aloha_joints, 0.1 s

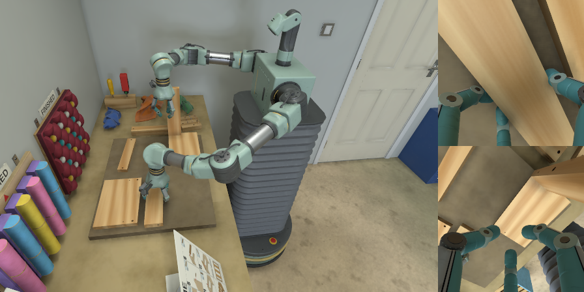R joints 91 17 -80 84 -133 125 17, 534 -51 253, -1 0 -100, -99 -13 1, 35, tips 0 -25 147, 22 13 146, -22 12 146. L joints 71 37 -86 75 -132 93 11, 579 266 38, 4 0 -100, 100 0 4, 57, tips 0 56 146, 14 -23 141, -14 -23 141. Torso joints 427. Base. Camera 490 1002 900, -16 -76 -63, -99 16 6
[1.247, 0.648, -1.501, 1.315, -2.300, 1.615, 0.200, 0.40, 0.000, 0.056, 0.146, 0.014, -0.023, 0.141, -0.014, -0.023, 0.141, 1.591, 0.292, -1.402, 1.472, -2.325, 2.177, 0.290, 0.24, 0.000, -0.025, 0.147, 0.022, 0.013, 0.146, -0.022, 0.012, 0.146, 0.427, 0.000, 0.000, 0.000]

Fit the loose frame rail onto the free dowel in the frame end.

[1.250, 0.649, -1.500, 1.317, -2.300, 1.616, 0.199, 0.30, 0.000, 0.014, 0.135, 0.004, 0.003, 0.132, -0.005, 0.003, 0.132, 1.591, 0.292, -1.402, 1.473, -2.325, 2.177, 0.290, 0.23, 0.000, -0.023, 0.147, 0.020, 0.012, 0.146, -0.021, 0.012, 0.146, 0.427, 0.000, 0.000, 0.000]
